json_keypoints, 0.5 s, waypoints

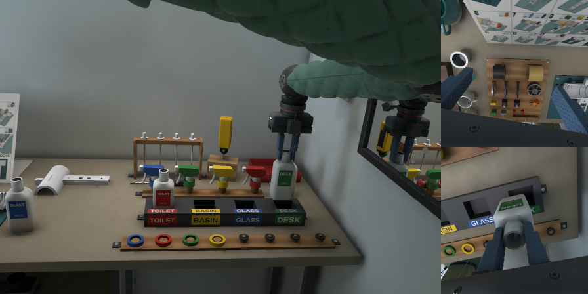R 728 -602 1006, 0 1 -100, 18 -98 -1, 26. L 716 568 1108, 0 0 -100, 0 -100 0, 110. Base. Camera -257 -467 1383, 93 5 -35, 8 -99 7
{"right": {"points": [727.9, -602.2, 1125.6, 723.6, -579.1, 1005.7, 731.7, -624.0, 1005.5]}, "left": {"points": [716.6, 568.1, 1227.8, 716.3, 503.0, 1107.9, 716.4, 633.0, 1107.8]}, "base": [0.0, 0.0, 0.000]}

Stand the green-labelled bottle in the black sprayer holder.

{"right": {"points": [736.9, -623.0, 1111.4, 733.4, -601.7, 991.4, 741.4, -643.9, 991.4]}, "left": {"points": [716.5, 568.0, 1227.8, 716.4, 502.8, 1107.9, 716.4, 632.8, 1107.8]}, "base": [0.0, 0.1, 0.000]}
